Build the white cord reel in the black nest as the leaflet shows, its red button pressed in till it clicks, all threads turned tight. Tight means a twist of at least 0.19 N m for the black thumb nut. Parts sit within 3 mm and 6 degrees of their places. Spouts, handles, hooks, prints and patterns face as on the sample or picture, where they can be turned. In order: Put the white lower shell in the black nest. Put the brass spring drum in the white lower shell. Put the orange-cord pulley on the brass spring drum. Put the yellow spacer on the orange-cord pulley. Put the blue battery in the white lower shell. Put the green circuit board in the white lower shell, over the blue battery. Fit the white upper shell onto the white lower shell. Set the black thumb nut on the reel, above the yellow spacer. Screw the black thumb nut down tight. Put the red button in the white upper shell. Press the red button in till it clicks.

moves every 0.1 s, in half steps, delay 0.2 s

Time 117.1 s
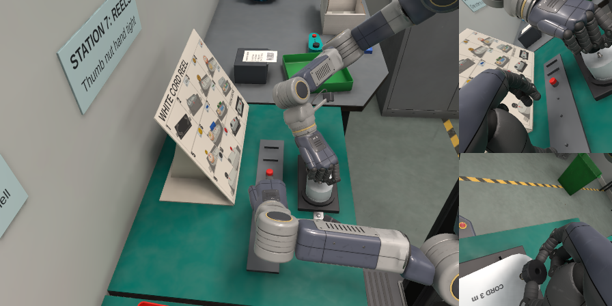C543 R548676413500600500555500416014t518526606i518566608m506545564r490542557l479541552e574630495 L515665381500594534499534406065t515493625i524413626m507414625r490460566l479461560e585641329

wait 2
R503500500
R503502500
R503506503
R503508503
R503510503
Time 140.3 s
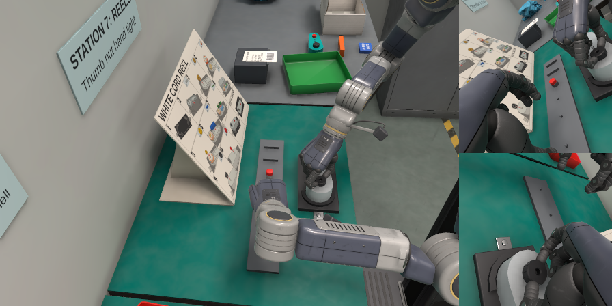C543 R548681414500600499418500442013t517526606i517566608m507543564r491541557l479541552e606643498 L515665382500594534499534406065t515493625i524413626m507414625r490460566l479461560e585641329

R506502501503606500500m500501499r500501499l500500499
R507502502502606499500
R508502501502596499500e555496349
R507502499503572497500
R506502501504546499500
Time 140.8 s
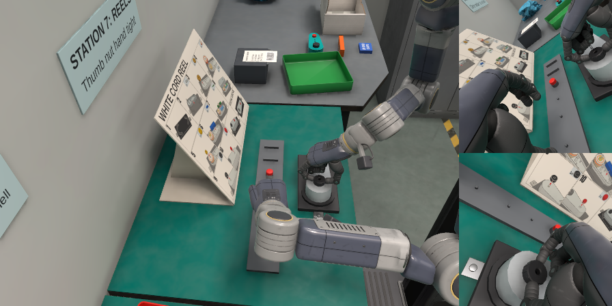C543 R548680414500600498407500537014t517526606i517566608m507545562r490542556l478542551e622652466 L515665382500594534499534406065t515493625i524413626m507414625r490460566l479461560e585641329

hold
R507502502502504499500
hold
hold
hold
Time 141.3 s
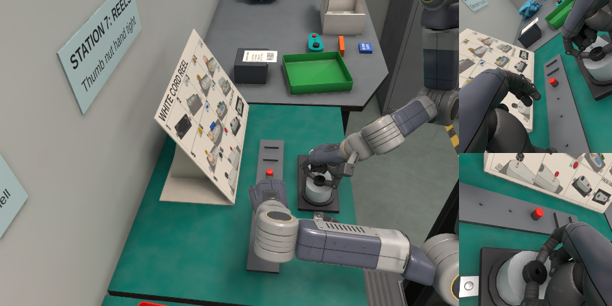C543 R548681414499600500421500562014t517526607i517566608m507545562r490542556l478542551e627649448 L515665382500594534499534406065t515493625i524413626m507414625r490460566l479461560e585641329

hold
R506502501
hold
hold
Rt500503499i501494498r500501500
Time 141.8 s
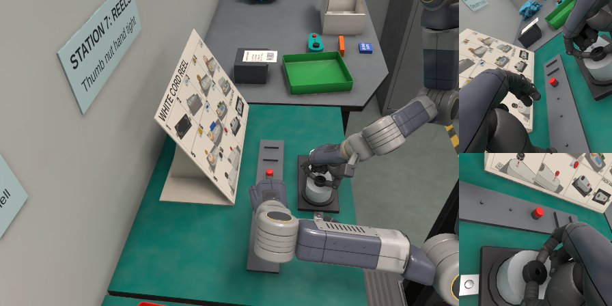C543 R549681414499600500421499561014t517527606i517566608m507545562r490542556l478542551e627649448 L515665381500594534499534406065t515493625i524413626m507414625r490460566l479461560e585641329

R503500500500496500500t500501499i501498499
R503500500500480500500t500499500i500501500r500499500
R501500502500460500500t500498500i500502500r500499500
R500500503499430498500t499496501i499503500
R500500503499406498500t499495500i499503500
R500498503500396500500t500497500e433488655
